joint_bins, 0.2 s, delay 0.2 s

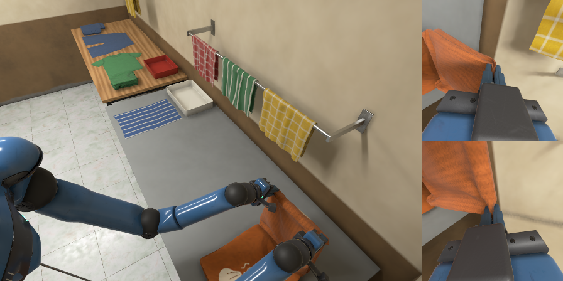R joints -2 37 81 3 -61 -93, 811 -183 326, 84 7 -54, 54 5 84, 7. L joints -19 39 78 -22 -64 114, 792 48 326, 83 7 -55, 55 4 84, 8. Torso joints 737. Base. Camera 331 -332 1133, 32 64 -70, 89 -46 -1

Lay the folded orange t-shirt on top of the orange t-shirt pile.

129 116 142 128 127 128 10 125 117 140 126 126 130 15 128 128 128 128
